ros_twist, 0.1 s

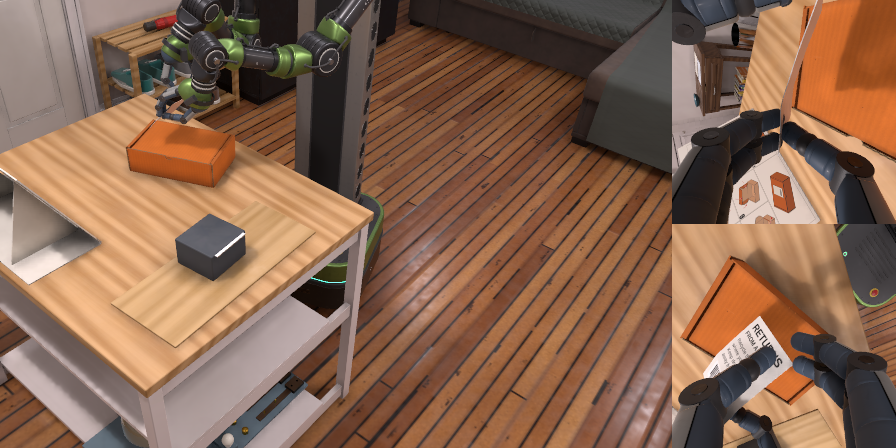R 484 -243 202, 0 0 -100, -76 64 0, 13, tips 0 -15 146, 12 14 147, -12 14 147. L 590 -236 186, 6 -78 -62, -6 61 -79, 0, tips 0 5 145, 12 -8 146, -12 -8 146. Base. Camera 1876 619 1051, -75 -22 -63, -32 94 6

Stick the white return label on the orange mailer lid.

right_twist: {linear: {x: 0.000, y: 0.000, z: 0.000}, angular: {x: 0.00, y: 0.00, z: 0.00}}
right_gripper: {position: 0.013}
right_thumb: {thumb_x: 0.000, thumb_y: 0.000, thumb_z: 0.000}
right_index: {index_x: 0.000, index_y: 0.000, index_z: 0.000}
right_middle: {middle_x: 0.000, middle_y: 0.000, middle_z: 0.000}
left_twist: {linear: {x: 0.000, y: 0.000, z: 0.000}, angular: {x: 0.00, y: 0.00, z: 0.00}}
left_gripper: {position: 0.000}
left_thumb: {thumb_x: 0.000, thumb_y: 0.000, thumb_z: 0.000}
left_index: {index_x: 0.000, index_y: 0.000, index_z: 0.000}
left_middle: {middle_x: 0.000, middle_y: 0.000, middle_z: 0.000}
cmd_vel: {linear: {x: 0.000, y: 0.000}, angular: {z: 0.00}}
